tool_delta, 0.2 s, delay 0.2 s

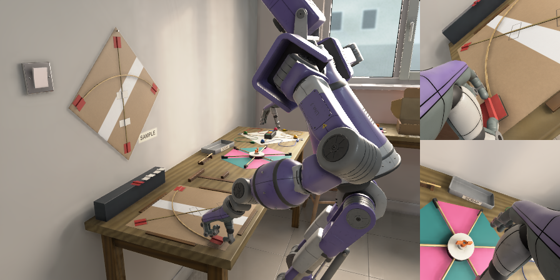R 303 367 1610, 0 100 0, -58 0 82, 96, tips 15 -12 123, 21 106 124, 4 106 125, -13 107 122. L 11 548 844, -2 100 1, 85 2 -53, 20, tips 17 -22 107, 17 -70 108, 7 -43 67, -10 -41 60. Base. Camera 561, -1 27 96, 100 2 0

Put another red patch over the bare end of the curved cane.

R500500500i500500500r500500500 L502500511500500500497t500499499i501503499m500500500r500500500 B500500500
